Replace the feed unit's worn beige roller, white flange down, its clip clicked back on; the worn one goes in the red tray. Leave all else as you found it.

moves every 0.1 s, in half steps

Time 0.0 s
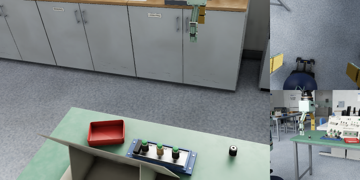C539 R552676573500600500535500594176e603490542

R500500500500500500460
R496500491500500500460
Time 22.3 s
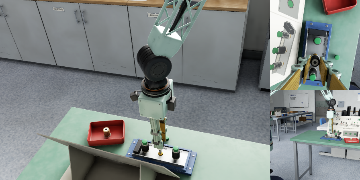C539 R496704432500600500536500593027e563524451

R500510500
R500510500
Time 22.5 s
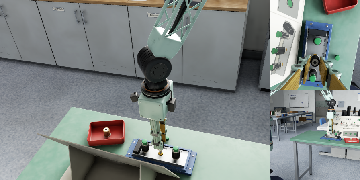C539 R496705432500600500536500593027e563525451

R500510500
R500510500
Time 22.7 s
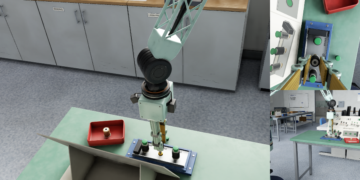C539 R496706432500600500536500593027e562526451

R500510500
R500512500
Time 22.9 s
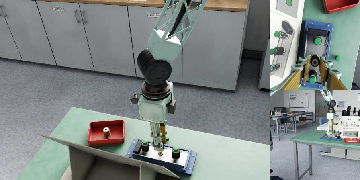C539 R496708432500600500536500593027e562526451

R500512500
R500510500
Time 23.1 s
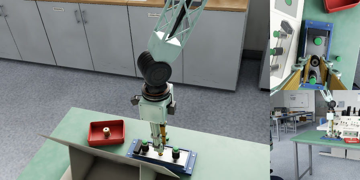C539 R496709432500600500536500593027e561527451

R500510500
R500512500
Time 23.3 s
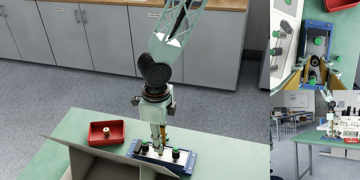C539 R496710432500600500536500593027e561528451

R500512500
R500510500
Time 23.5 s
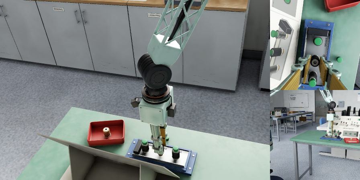C539 R496711432500600500536500593027e560529450

R500510500
R500510500
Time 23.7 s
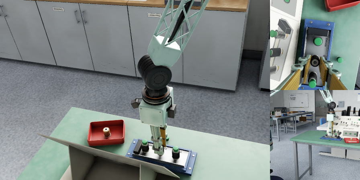C539 R496712432500600500536500593027e559530450

R500510500500500500511
hold
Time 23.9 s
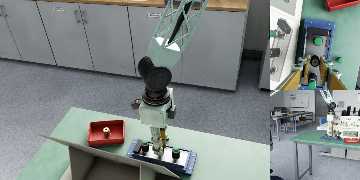C539 R496713432500600500536500593031e559531450

hold
hold
hold
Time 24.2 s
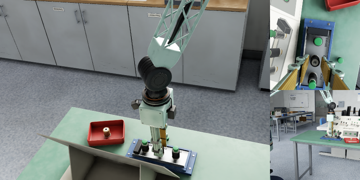C539 R496713432500600500536500593038e559531450

hold
R500486500
R502468501500500500496
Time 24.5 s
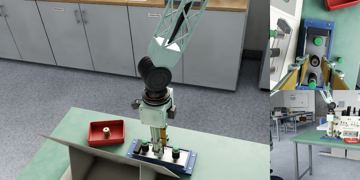C539 R496713432500600500536500593038e559530450

R503452506
R506450517
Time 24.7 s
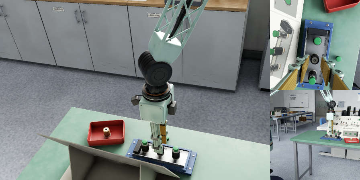C539 R496707432500600500536500593034e562526451

R513468543
R521490569
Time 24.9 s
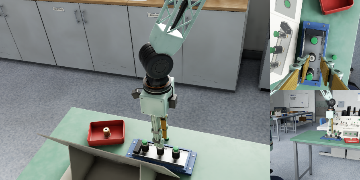C539 R497703436499600500536500593034e564522454

R527512583
R526524581
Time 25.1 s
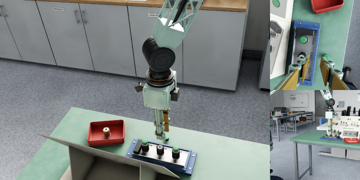C539 R500704445499600500536501593034e563521460

R519542556501498498500
R510556531
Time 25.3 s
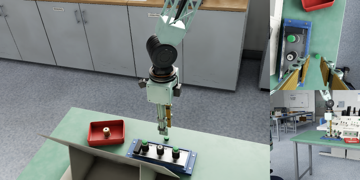C539 R502708452499600499535501594034e562522464

R503552511
R503532504
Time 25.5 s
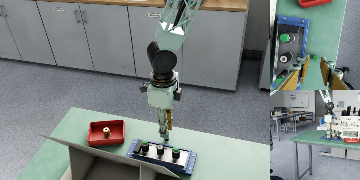C539 R503714453500600499535501594034e559526464

R501514498
hold
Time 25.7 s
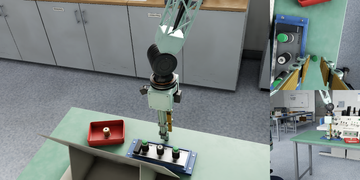C539 R503716453500600500535500594034e558527464

hold
hold
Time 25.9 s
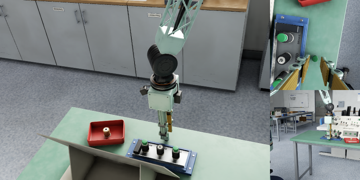C539 R503716453500600500535500594034e558527464

R499514502
R499528502
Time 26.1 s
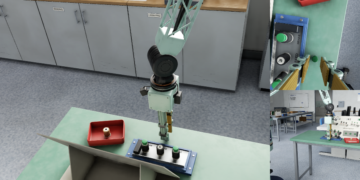C539 R503718453500600500535500594034e557528463

R499532502
R498524499
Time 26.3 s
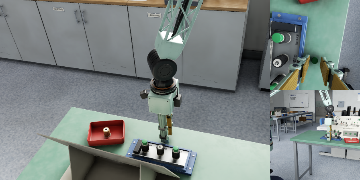C539 R503721453501600500535500594034e556531463

R498514499
hold
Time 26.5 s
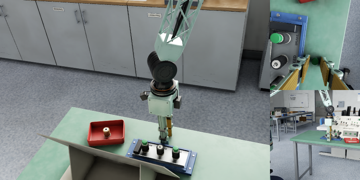C539 R503723453500600500535500594034e555532463

hold
R502498501500500500466
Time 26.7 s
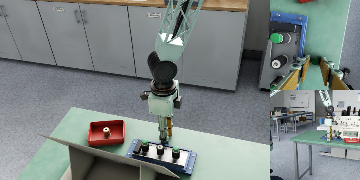C539 R503722453500600500535500594034e555532463

hold
R500500500
